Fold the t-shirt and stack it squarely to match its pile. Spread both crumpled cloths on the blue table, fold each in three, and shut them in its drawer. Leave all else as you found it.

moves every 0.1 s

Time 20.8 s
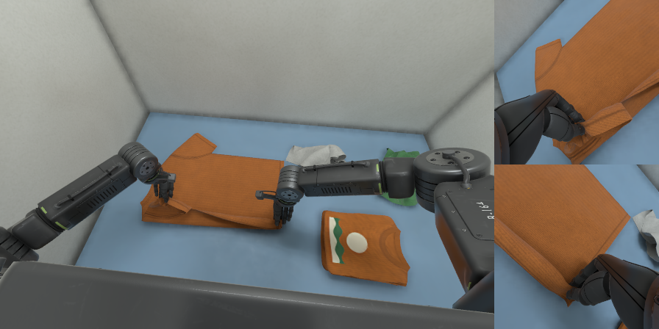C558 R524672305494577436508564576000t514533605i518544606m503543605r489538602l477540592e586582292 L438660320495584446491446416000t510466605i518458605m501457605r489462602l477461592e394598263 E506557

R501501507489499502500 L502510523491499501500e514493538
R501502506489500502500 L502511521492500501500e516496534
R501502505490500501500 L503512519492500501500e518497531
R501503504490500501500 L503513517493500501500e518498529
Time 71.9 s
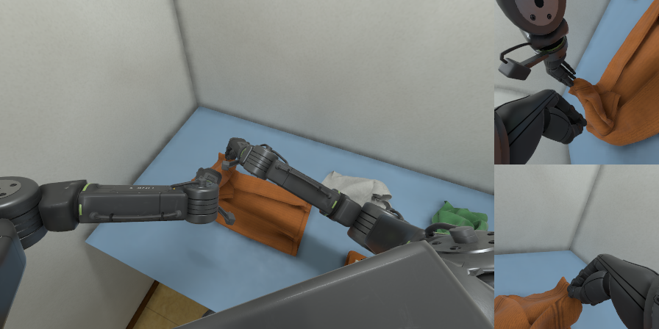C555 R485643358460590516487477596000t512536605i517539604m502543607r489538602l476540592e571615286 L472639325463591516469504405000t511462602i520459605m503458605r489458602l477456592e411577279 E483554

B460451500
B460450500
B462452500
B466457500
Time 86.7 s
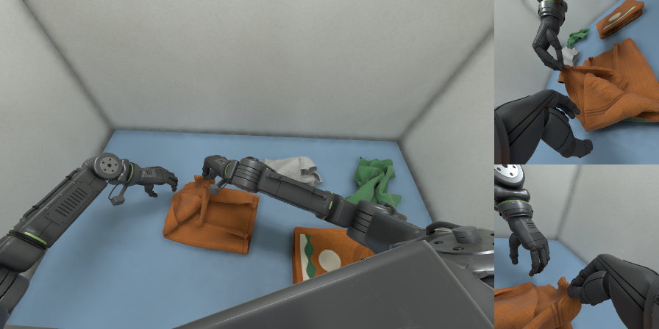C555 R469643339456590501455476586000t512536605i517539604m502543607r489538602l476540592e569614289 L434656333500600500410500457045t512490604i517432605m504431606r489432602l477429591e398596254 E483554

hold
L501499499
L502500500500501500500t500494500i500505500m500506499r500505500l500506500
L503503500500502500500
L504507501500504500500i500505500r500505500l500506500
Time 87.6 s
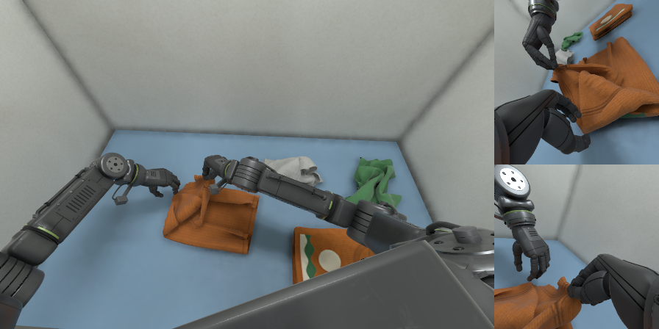C555 R469643339456590501455476586000t512536605i517539604m502543607r489538602l476540592e569614289 L435660334500600500406500466030t513482604i517440605m504440605r489440602l477439591e402598258 E483554

L507516503500510500500t500500501m500501500
L507515503500509501500t500499500i500501500
L506512502500507501500t501493499i500505500m500503500
L504508501500505501500t500499500i501500500m500500501
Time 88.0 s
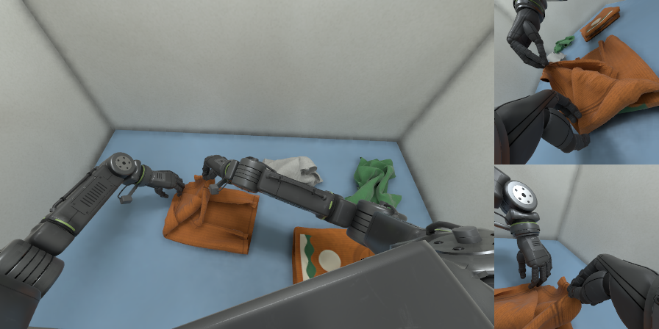C555 R469643339456590501455476586000t512536605i517539604m502543607r489538602l476540592e569614289 L437666335500600500403500476026t513480604i517442605m504441605r489440602l477439591e408599262 E483554

Li500499500m500499500
Lm500499500
L501500499i500499500
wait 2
L500503499
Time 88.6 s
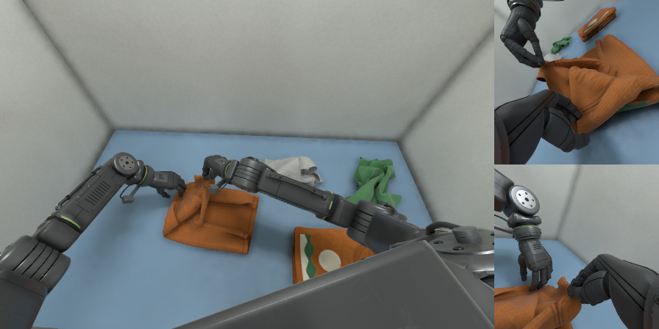C555 R469643339456590501455476586000t512536605i517539604m502543607r489538602l476540592e569614289 L438667335500600500402500478027t513480605i518441605m503441605r489440602l477439591e409599264 E483554

L500508499
L500513499
L500515499
L500513499
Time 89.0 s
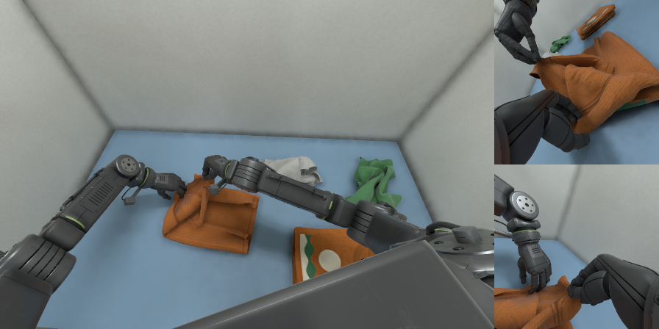C555 R469643339456590501455476586000t512536605i517539604m502543607r489538602l476540592e569614289 L438670335500600500402500478027t513480605i518441605m503441605r489440602l477439591e411600264 E483554

L501509499
L500505498
L499503498
L499502498i500498501
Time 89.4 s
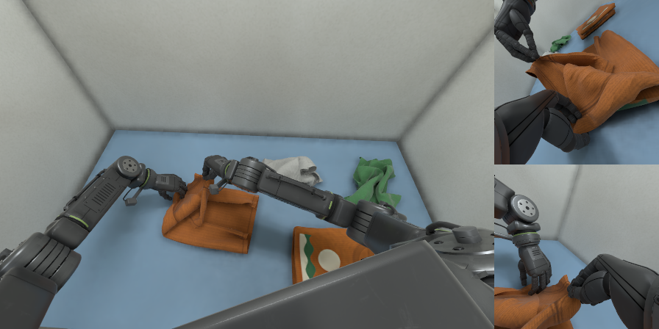C554 R468643339455590501455476586000t512536605i517539604m502543607r489538602l476540592e568614290 L438671336501600500402501478026t513480605i518442604m503441605r489440602l477439591e412600266 E483554

L499501498
Li500497501m500499500
hold
Li500497501
hold
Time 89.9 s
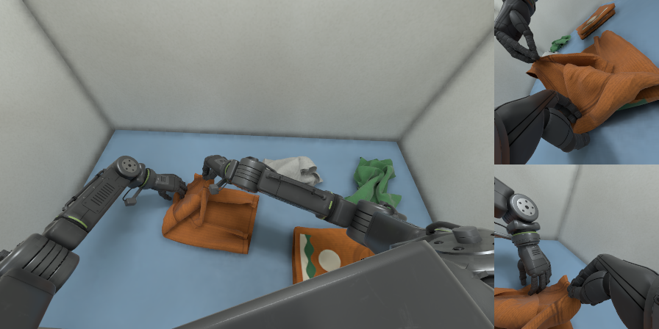C555 R469643339455590501455476586000t512536605i517539604m502543607r489538602l476540592e568614289 L438671336500600500402500478027t513480605i518442605m503441605r489440602l477439591e412600265 E483554

Li500497502
hold
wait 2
Lt500497500i500504500m500502500r500503500l500503500
L500502499t500495500i500508499m500505500r500505500l500505500
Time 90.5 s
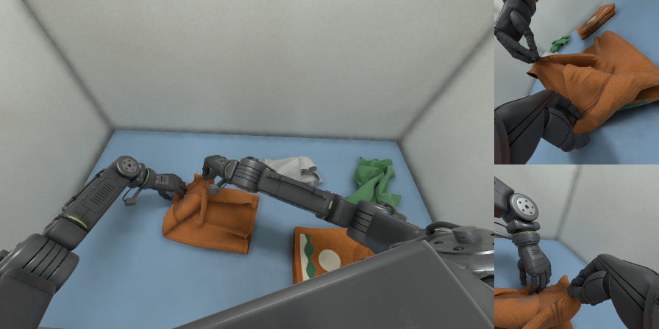C555 R469643339455590501455476586000t512536605i517539604m502543607r489538602l476540592e568614290 L438671336500600500402501478024t513479605i517443606m503441605r489441602l477440591e412600265 E483554

Lt500495500i500508499r500505500l500505500
L499501498t500495500i500507499m500505500r500505500l500505500
L499500498t500496500i500506500m500505500r500505500l500505500
Lt500496500m500505500r500505500l500505500
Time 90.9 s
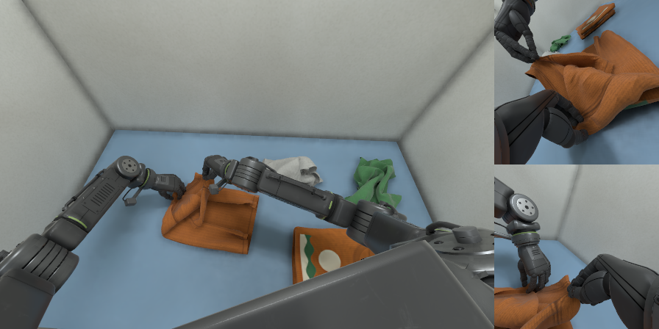C555 R469643339455590501455476586000t511536604i517539604m502543607r489538602l476540592e568614289 L438671335500600500402500478012t513474605i517451606m503448605r489448602l477447591e412600265 E483554

Lt500495500i500505500m500505500r500506500l500505500
L500501499t500495500i500506500m500505500r500506500l500505500
Lt500495500i500506499m500505500r500506500l500505500
Lt500494500i500507499m500505500r500506500l500505500
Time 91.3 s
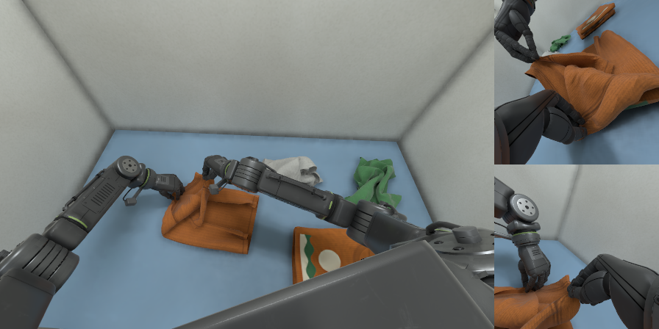C555 R469643339455590501455476586000t511536604i517539604m502543607r489538602l476540592e568614289 L438671336500600500402500478004t513470605i518455606m503453605r489454602l476452592e412600265 E483554

Lt500493500i500507498m500505500r500506500l501505500
Lt500492499m500505500r500506500l501505500
Lt500495499i500502500m500506500l500505500
Lt500493498i500503499m500502499l500504500
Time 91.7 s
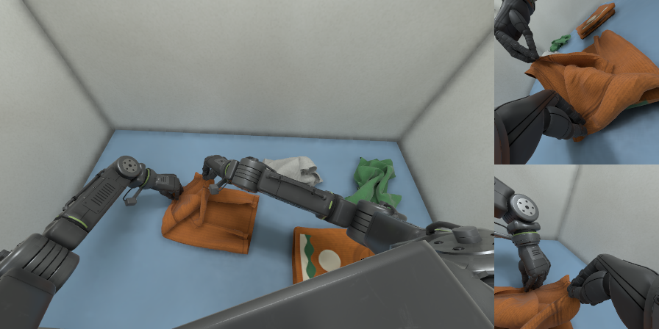C555 R469643339455590501455476586000t511536604i517539604m502543607r489538602l476540592e569614289 L438671336500600500402500478000t513469606i518457606m503458606r489461603l477458592e412600265 E483554

Lt500487496i499507497m500502498
Lt501481494i499510496m500503497
L500501498t501477492i498511495
Lm501503498
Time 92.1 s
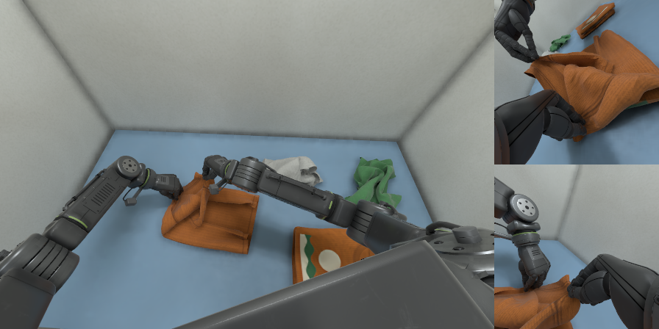C555 R469643339455590501455476586000t511536604i517539604m502543607r489538602l476540592e569614289 L438671336500600500402500478000t512467606i517458605m503460604r489461603l477460592e412600265 E483554

hold
L500501499
Lm500503499
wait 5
L500500499
hold
L500501499
hold
